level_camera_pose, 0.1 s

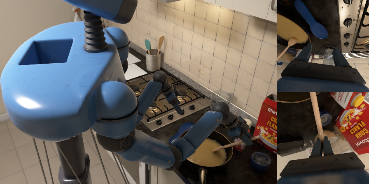R 496 877 913, 67 73 -11, 44 -27 86, 12. L 208 899 1216, 49 87 2, -4 0 100, 70. Base. Camera 1066, -1 55 84, 100 2 0
R624719478567573489544473586012 L552725554549587502496500600070 B500500500

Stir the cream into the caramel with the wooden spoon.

R617719476567573489544473586000
